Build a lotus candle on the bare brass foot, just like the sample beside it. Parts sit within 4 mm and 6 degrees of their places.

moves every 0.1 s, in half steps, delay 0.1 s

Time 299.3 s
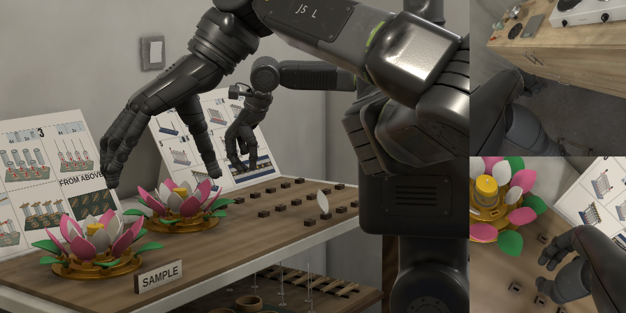C511 R506597700521597484426526562015t515532624i524562625m506562625r490540566l479539560e592546685 L477551470500600500598500518096t515512623i521394624m504394625r487393622l472396602e552526419

R604500482
R600500480
R593506480497498499500e590498465
R580514482e575504465
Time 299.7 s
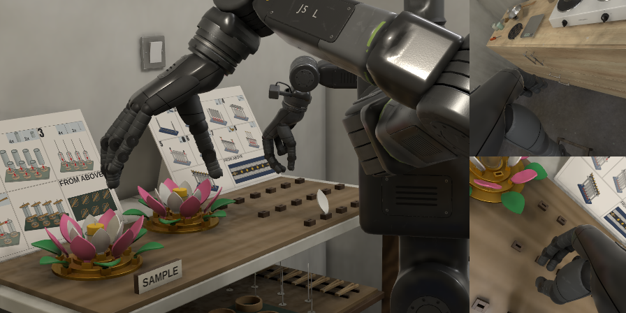C511 R528597696521596483426527562015t515532624i524562625m506562625r490540566l479539560e614544679 L477551470500600500598500518096t515512623i521394624m504394625r487393622l472396602e552526419

R557524485
R540528487
R523532491
R509526496
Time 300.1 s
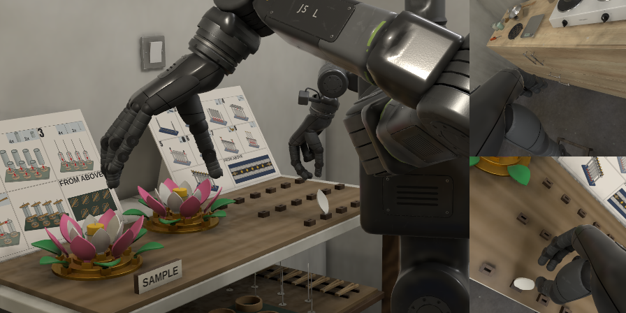C511 R542602693521596482426528561015t515532624i524562625m506562625r490540566l479539560e626544673 L477551470500600500598500518096t515512623i521394624m504394625r487393622l472396602e552526419

R501516497
hold
hold
hold
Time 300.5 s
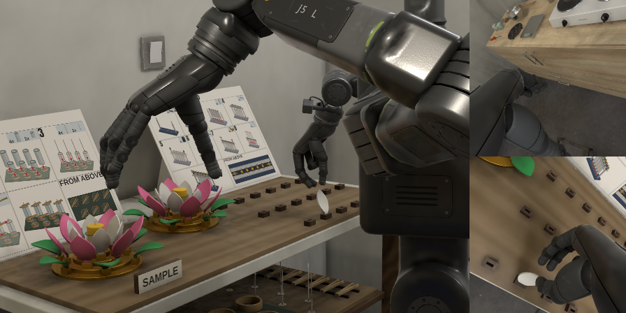C511 R543606692521596482426528561015t515532624i524562625m506562625r490540566l479539560e628544672 L477551470500600500598500518096t515512623i521394624m504394625r487393622l472396602e552526419

hold
hold
R496500501
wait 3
R499502498
R501508497
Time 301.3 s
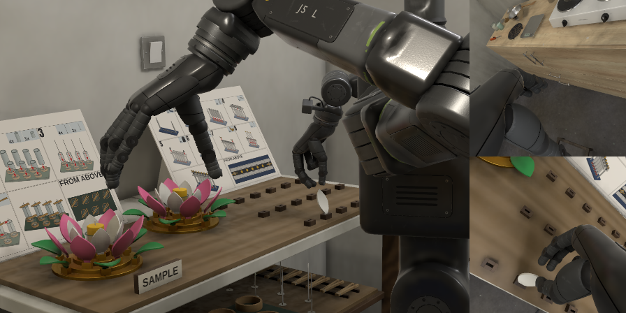C511 R543606692521596482426528561015t515532624i524562625m506562625r490540566l479539560e627544673 L477551470500600500598500518096t515512623i521394624m504394625r487393622l472396602e552526419

R504516495
R505524494501500502500
R505528494
R505530494
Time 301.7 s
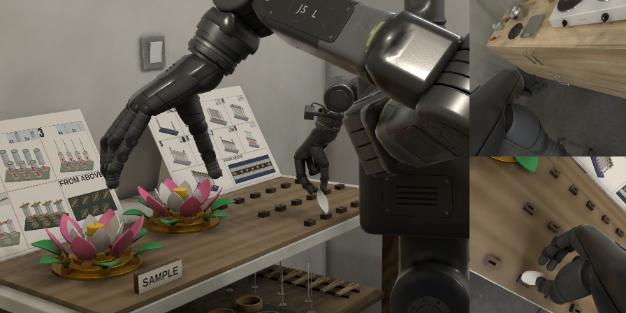C511 R544610691521596482426527561015t515532624i524562625m506562625r490540566l479539560e628544672 L477551470500600500598500518096t515512623i521394624m504394625r487393622l472396602e552526419

R504526495
R502520496
R501512497
hold
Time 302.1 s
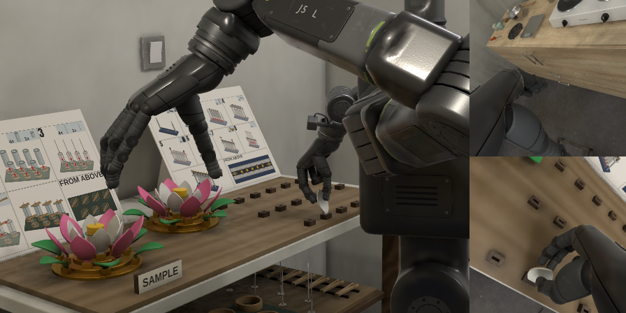C511 R545615690521596482426527561015t515532624i524562625m506562625r490540566l479539560e629543672 L477551470500600500598500518096t515512623i521394624m504394625r487393622l472396602e552526419

hold
Rt500502500i500498500m500497500
Rt500504500i500495500m500495500
Rm500495500
Rt500504500i500495500m500495500
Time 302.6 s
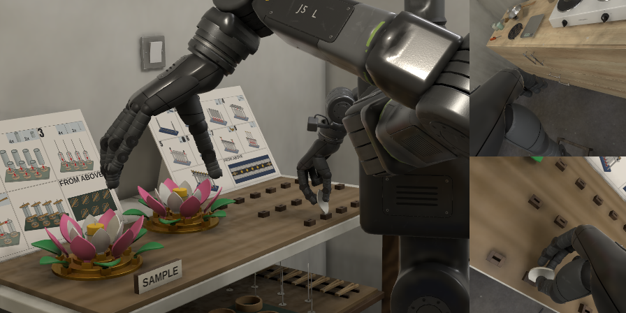C511 R545615690521596483426527561010t515534624i524560625m506559625r490540566l479539560e629543672 L477551470500600500598500518096t515512623i521394624m504394625r487393622l472396602e552526419

Rt500503500i500495500m500495500
Rt500503500i500495500m500495500
Rt500504500i499495500m500496500
Rt500501499i499499499m500499499
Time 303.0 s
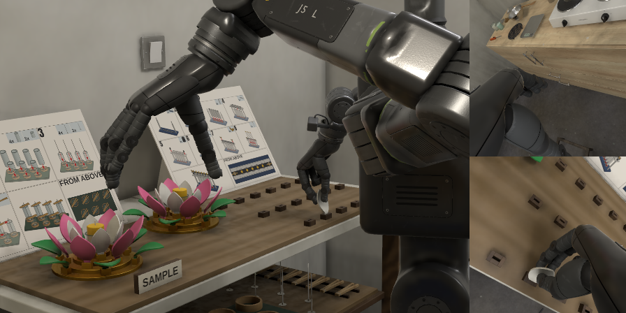C511 R545615690521596483426527561001t515538624i524554626m506553626r490540566l479539560e629543672 L477551470500600500598500518096t515512623i521394624m504394625r487393622l472396602e552526419

Rt501506498i499498499m500498498r500500499l500500499
Rt501510496i499497498m499496497r500500497l500500497
Rt501511496i499496498l501500497
R497496499i499495498m499495498r500500497
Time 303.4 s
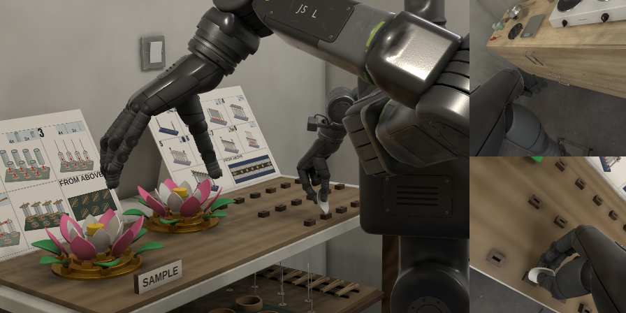C511 R545615690521596483426527561000t515539624i524553625m506553625r490540565l479539558e629543672 L477551470500600500598500518096t515512623i521394624m504394625r487393622l472396602e552526419

R497494499t501509497m500495498r500500497l501501497
R498488501r500500497
R498482501r500500497l500500498
R497474499r500500497l500500498
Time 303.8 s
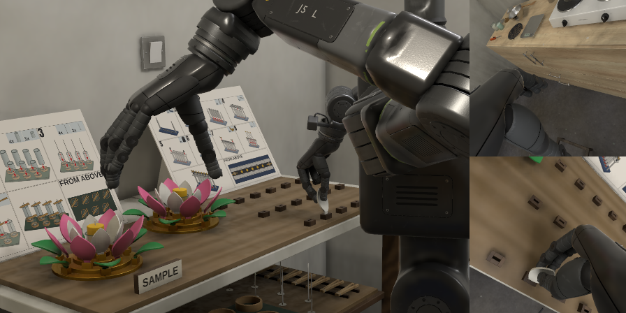C511 R545614690521596482426527561000t515539624i524553625m506553625r490540561l479540555e629543672 L477551470500600500598500518096t515512623i521394624m504394625r487393622l472396602e552526419

R497466499
R497462499
R498466501r499501499l500501499
R498478501
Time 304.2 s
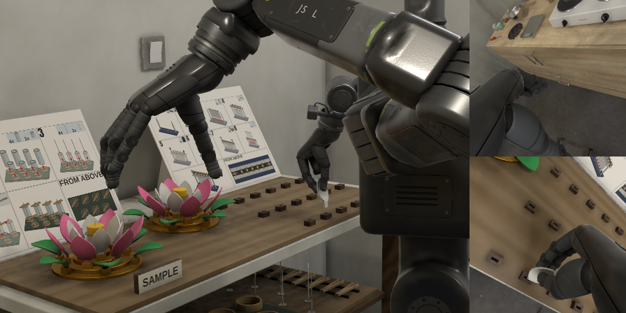C511 R545608690520596483425527561000t515539624i524553625m506553625r491540558l479540553e630543671 L477551470500600500598500518096t515512623i521394624m504394625r487393622l472396602e552526419

hold
Rr500501499l500501499
hold
hold
R499490498r500502499
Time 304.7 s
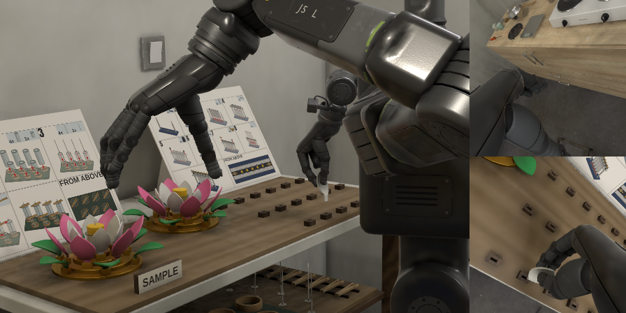C511 R545605690521596483426527561000t515539624i524553625m506553625r490541557l478542551e630543671 L477551470500600500598500518096t515512623i521394624m504394625r487393622l472396602e552526419

R499480498e505506497
R497462499e503508498
R496450501500502500500e502504499
R486442500500510500500e490502507
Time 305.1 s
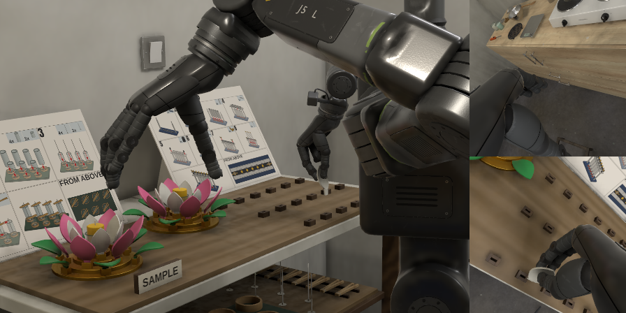C511 R545600690520596483426527561000t515539624i524553625m506553625r490543556l478542551e630544671 L477551470500600500598500518096t515512623i521394624m504394625r487393622l472396602e552526419

R474446501499522498500
R455458502500536500500
R441474502502550499500
R425488501502562499500
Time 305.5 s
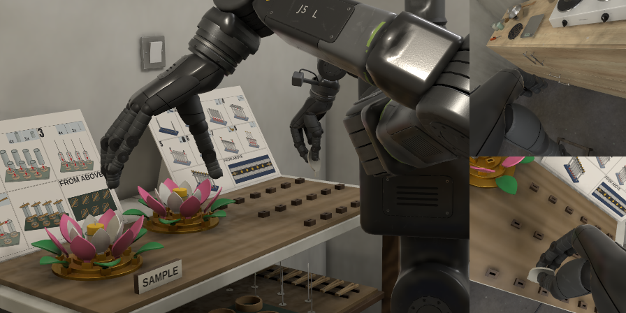C511 R539590690516596479438527574000t515539624i524553625m506553625r490543556l478542551e625544674 L477551470500600500598500518096t515512623i521394624m504394625r487393622l472396602e552526419

R418496501502570499500
R415498500502574499500
R414500499502576499500
R414498499502574499500
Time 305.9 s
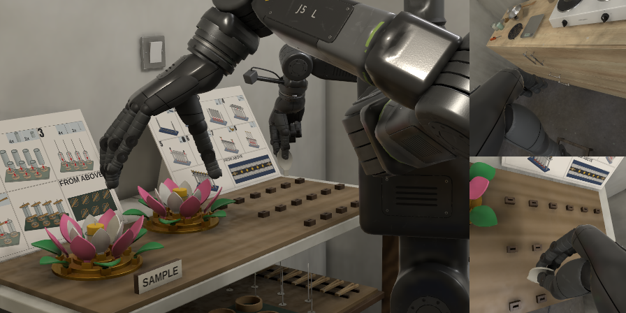C511 R522589690505596474482526595000t515539624i524553625m506553625r490543556l478542551e605545682 L477551470500600500598500518096t515512623i521394624m504394625r487393622l472396602e552526419

R414500499502574499500e380500512
R414500499502576499500
R417498499502574499500
R416500497502574499500e388494485
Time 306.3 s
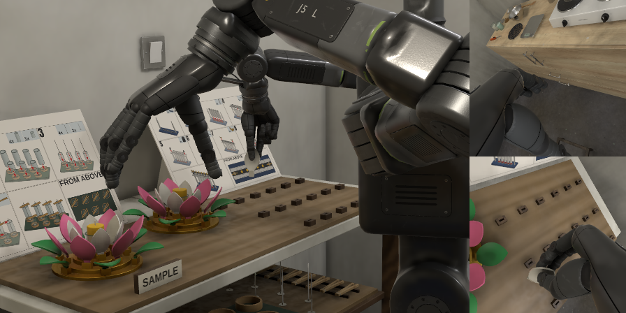C511 R504589690492597475533526591000t515539624i524553625m506553625r490543556l478542551e580545685 L477551470500600500598500518096t515512623i521394624m504394625r487393622l472396602e552526419

R416500497502574499500e386476476
R416500497502574499500e385464467
R420502497502570499500e397460459
R431512499502562499500e407470457
